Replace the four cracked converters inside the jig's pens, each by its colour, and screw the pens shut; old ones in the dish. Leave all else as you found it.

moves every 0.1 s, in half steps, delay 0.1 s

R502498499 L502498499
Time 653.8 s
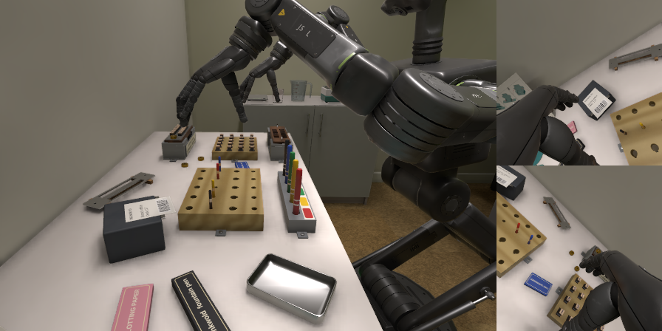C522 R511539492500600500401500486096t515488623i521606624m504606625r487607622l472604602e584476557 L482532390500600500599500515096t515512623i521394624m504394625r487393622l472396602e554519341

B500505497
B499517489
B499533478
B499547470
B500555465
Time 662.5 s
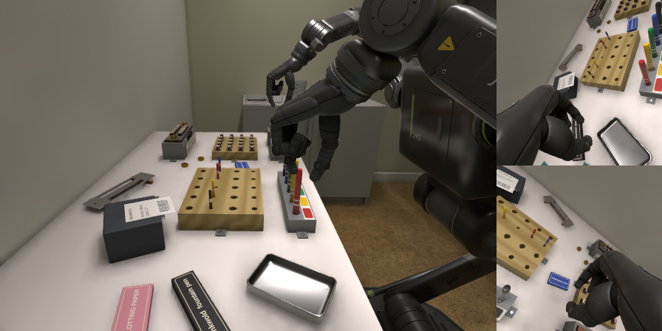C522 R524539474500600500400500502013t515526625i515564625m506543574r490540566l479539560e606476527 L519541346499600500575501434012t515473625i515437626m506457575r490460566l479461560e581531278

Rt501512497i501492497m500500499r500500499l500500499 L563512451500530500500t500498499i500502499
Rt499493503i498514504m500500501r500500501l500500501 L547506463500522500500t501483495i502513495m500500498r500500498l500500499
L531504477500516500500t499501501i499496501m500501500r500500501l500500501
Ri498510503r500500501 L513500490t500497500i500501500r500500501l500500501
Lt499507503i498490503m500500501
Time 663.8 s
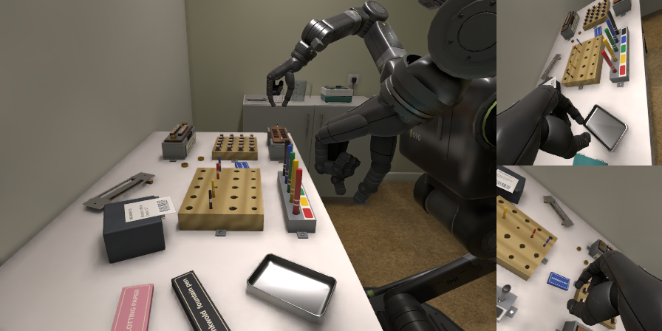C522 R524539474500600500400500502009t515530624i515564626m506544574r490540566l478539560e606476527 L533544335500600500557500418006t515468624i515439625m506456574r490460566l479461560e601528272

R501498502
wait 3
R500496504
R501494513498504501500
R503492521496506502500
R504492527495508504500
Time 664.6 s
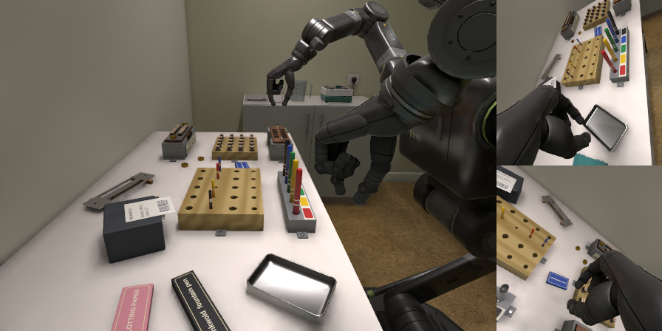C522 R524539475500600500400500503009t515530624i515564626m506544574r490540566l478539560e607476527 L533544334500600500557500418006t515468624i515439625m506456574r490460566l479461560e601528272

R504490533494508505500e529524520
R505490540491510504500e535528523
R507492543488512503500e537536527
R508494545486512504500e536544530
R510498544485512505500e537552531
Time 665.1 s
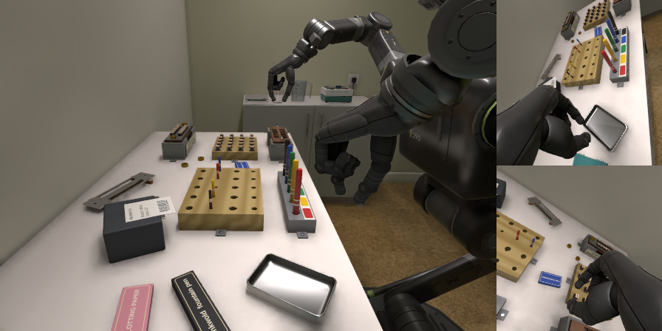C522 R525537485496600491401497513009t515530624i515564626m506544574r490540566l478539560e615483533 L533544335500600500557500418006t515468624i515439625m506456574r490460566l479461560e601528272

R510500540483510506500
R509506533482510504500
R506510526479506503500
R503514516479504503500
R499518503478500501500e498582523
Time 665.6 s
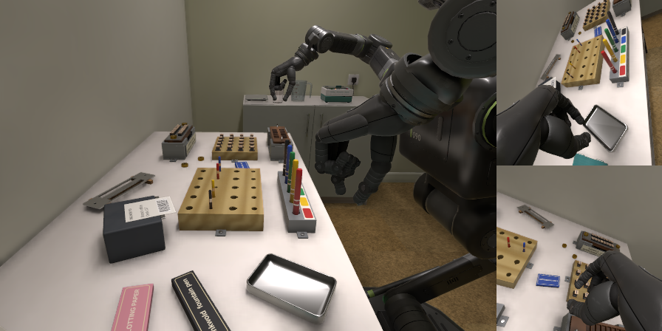C522 R527538493490596475402496521009t515530624i515564626m506544574r490540566l478539560e622500541 L534544335500600500557500418006t515468624i515439625m506456574r490460566l479461560e601528272

R497520488478494501500e484586518
R492520473478490501500e472588515 L500500500
R487516458481486502500e456582510
R483514444483480501500e441580506
R483512431487476501500e430572497
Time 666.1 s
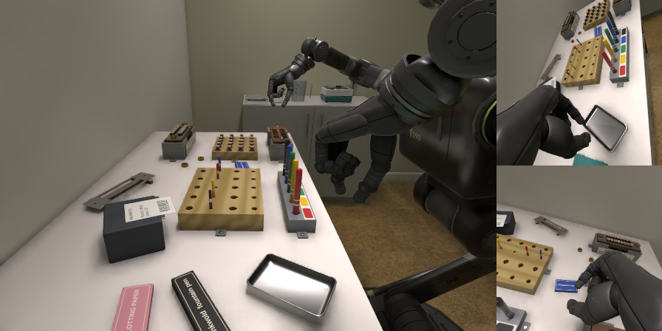C522 R525543486492590457401498514009t515530624i515564626m506544574r490540566l478539560e617522546 L534544335500600500557500418006t515468624i515439625m506456574r490460566l479461560e601528272

R483504417490474502500e423558492
R486496407495470503500e414542485
R487492402499468503500e406528478
R493488400504466505500e403514472
R499486399507466506500e405500467
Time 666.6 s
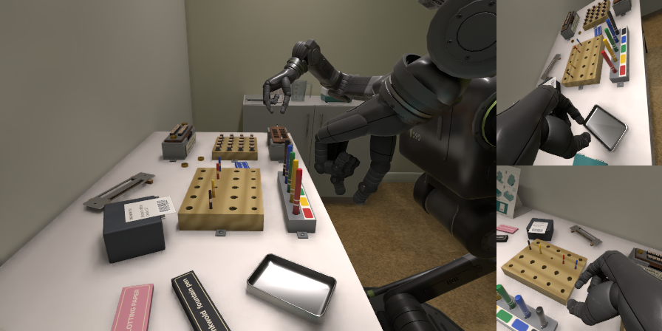C522 R522543464503588452401496488009t515530624i515564626m506544574r490540566l478539560e597535543 L533544335500600500557500418006t515468624i515439625m506456574r490460566l479461560e601528272

R504484401512466507500e407486462
R510482407515468508500e414472458
R513486414519470509500e423464459
R515488423522472510500e428456454
R516490431522474510500e438454456
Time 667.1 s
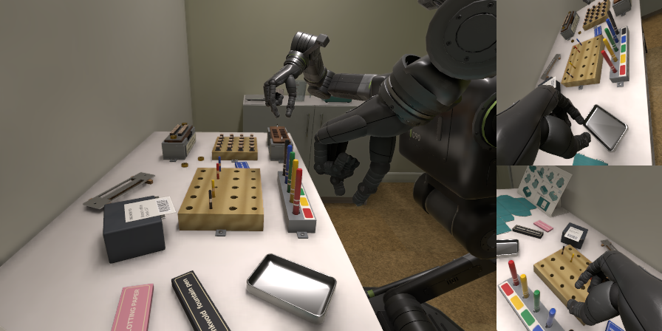C522 R523540440509594466409494459009t515530624i515564626m506544574r490540566l478539560e573531533 L533544335500600500557500418006t515468624i515439625m506456574r490460566l479461560e601528272

R519492441522478510500e450448459
R518492449522480510500e457450460
R518494458522482510500e464452461
R515498466520486510500e473454466
R512496474518488509500e481454469
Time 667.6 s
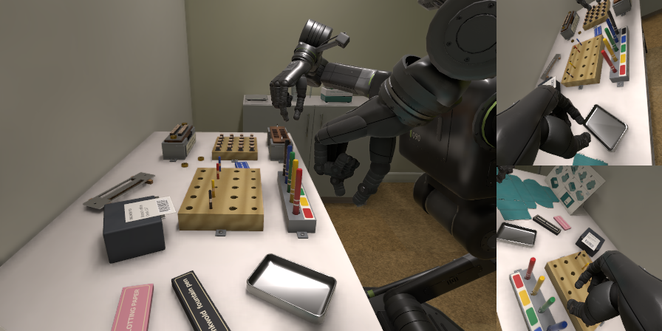C522 R527539427506599487418497442009t515530624i515564626m506544574r490540566l478539560e560518522 L533544334500600500557500418006t515468624i515439625m506456574r490460566l479461560e601528272

R510498480517490508500e484464475
R507498488511494506500e489472476
R507498490509496505500e492478482
hold
R504498500503498501500
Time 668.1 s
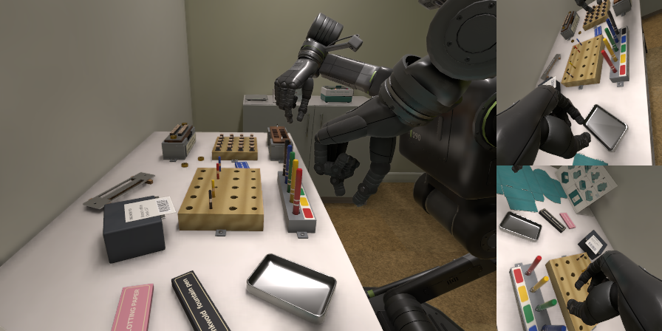C522 R529539422500600500422500437009t515530624i515564626m506544574r490540566l478539560e556509515 L533544334500600500557500418006t515468624i515439625m506456574r490460566l479461560e601528272

hold
hold
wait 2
R501500502500546500500
R501500502498590501500
R503498501498614501500
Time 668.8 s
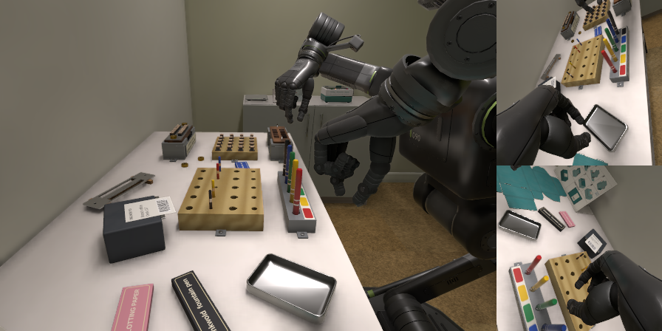C522 R529539423501600500417501445009t515530624i515564626m506544574r490540566l478539560e556507513 L533544335500600500557500418006t515468624i515439625m506456574r490460566l479461560e601528272

R503496501500614500500e476424412
R502496499502616499500e497392398
R503498501503616501500e524368390
R504496503503616501500e545366384
R503496505501616502500e538406387
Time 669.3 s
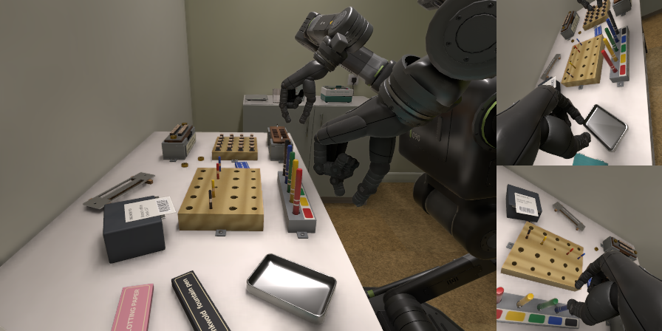C522 R529539422501600499408501540009t515530624i515564626m506544574r490540566l478539560e553485491 L533544334500600500557500418006t515468624i515439625m506456574r490460566l479461560e601528272

R502496504501616502500e524444396
R500500500500608500500e513470410
R499506487500570500500
R501516473
R502532448
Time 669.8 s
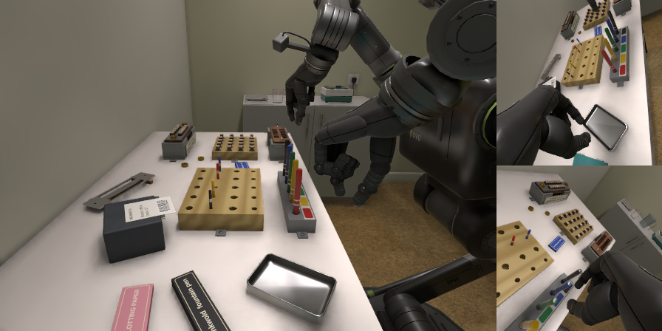C522 R529540421500600500476500597009t515530624i515564626m506544574r490540566l478539560e559470467 L533544334500600500557500418006t515468624i515439625m506456574r490460566l479461560e601528272

R502544424e462548432
R500554410e445578429
R499558408e441598426
R499556428e454592440
R503554450e464584457
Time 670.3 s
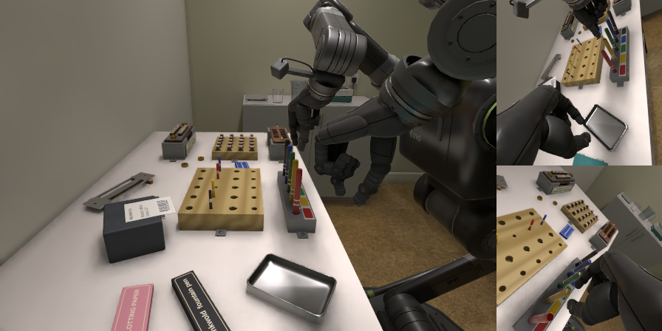C522 R528551402500600500477500597009t515530624i515564626m506544574r490540566l478539560e549484451 L533544334500600500557500418006t515468624i515439625m506456574r490460566l479461560e601528272

R502548475e479556474
R501542493e488536484
R503530501e489524496 Le505496497
R503520501e490524498
R501506502e496514500
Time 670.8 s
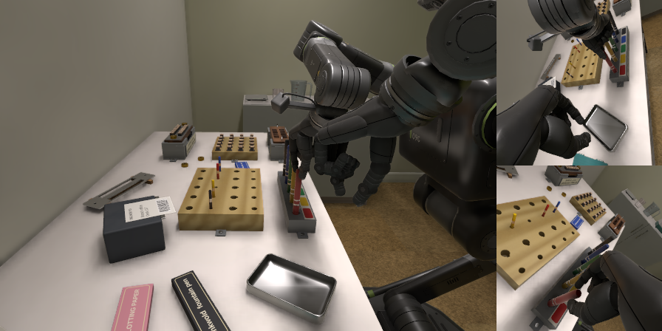C522 R528564395500600500477500597009t515530624i515564626m506544574r490540566l478539560e543499445 L533544335500600500556500417006t515468624i515439625m506456574r490460566l479461560e600529272

hold
hold
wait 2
Rt500506500i501495500
R501498502500496500500
Rt500506500i501494500
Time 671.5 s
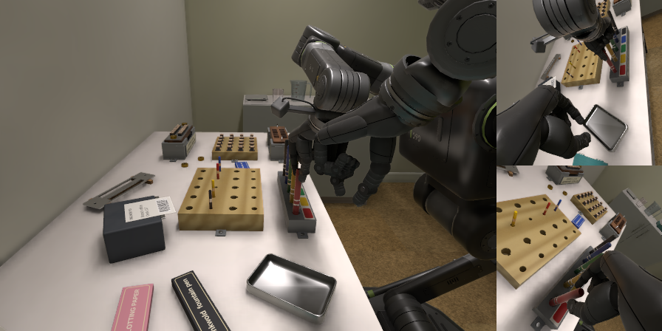C522 R528565395500600500477500597008t515530625i515563626m506544574r490540566l478539560e543500445 L533544334500600500557500418006t515468624i515439625m506456574r490460566l479461560e601528272

R501498502498488501500
R501498502498450501500t500504498i500495498m500500499l501500499
R503498501500410500500t501509497i501491497m500500497r500500497l501500497e489504543 Le503500501
R504498503501388502500
R502498504500384500500t500509497m500500497r500500497
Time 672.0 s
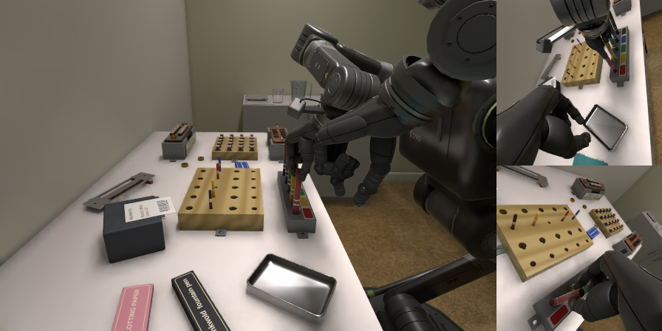C522 R528565395500600500446500584002t516534624i516559625m506544573r490540565l479539559e542500450 L533544334500600500557500418006t515468624i515439625m506456574r490460566l479461560e601528272

R502498504500384500500m500500497r500500497l501500498
R503496501500382500500t497508497m500500497l501501498e502496598
R503498501498384501500m500500497r500500497l501500498
R502498504498386501500m500500497r500500497l500500498e510516610
R502496504500386500500
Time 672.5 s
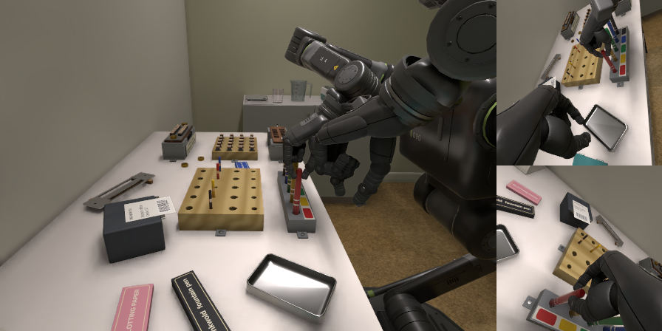C522 R528565395500600500400500506001t516535624i516558625m506544569r490540561l479540555e541500473 L533544334500600500557500418006t515468624i515439625m506456574r490460566l479461560e601528272

R500496504500388500500t500509498m500500497r500501497l500500498
R499498503497398499500e514534573
R499498503497410499500m500500497l500501498
R499496503498416501500
R499498503497418499500i501492497m500501498r499501499
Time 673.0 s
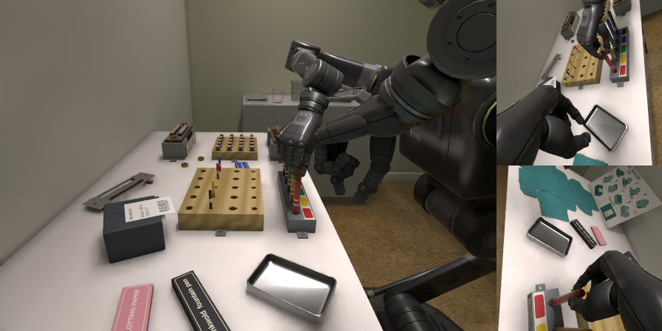C522 R529565395500600501444500417001t515535624i516559625m506544565r491541557l479540552e544507494 L533544335500600500557500418006t515468624i515439625m506456574r490460566l479461560e601528272

R496496502499418498500e488560503
R496498502499414498500r499501499l500501499
R498498501499408498500
R498496501499400498500
R500496500499392498500
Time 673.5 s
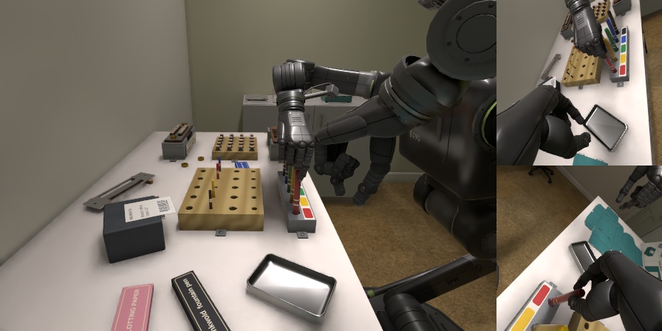C522 R528565395499600500508500400002t516535624i516559625m506545563r490542556l478541551e541521493 L533544334500600500557500418006t515468624i515439625m506456574r490460566l479461560e601529272

R500496500501386497500e475522404
R500496500502384499500
R500496500500384500500e484496386
R502498499501382497500e494478384
R502496499502390499500t498505498i501493498r500501500e502448395
